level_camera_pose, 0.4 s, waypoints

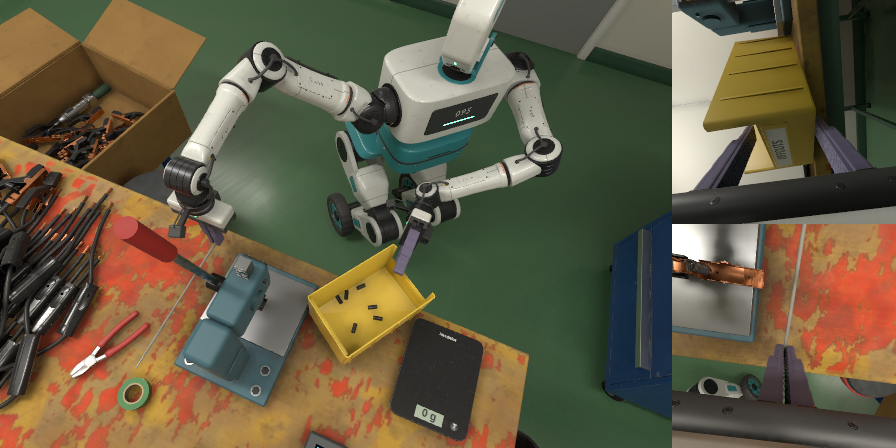R -237 848 405, 0 100 0, -92 0 38, 4. L 199 869 326, -41 0 -91, 0 100 0, 83. Camera 1659, 5 88 47, 100 -6 0
R441712351500600500408500538004 L550717331459500409500600500083

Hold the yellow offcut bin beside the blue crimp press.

R441712351500600500408500538000 L550718331458501409500600501083
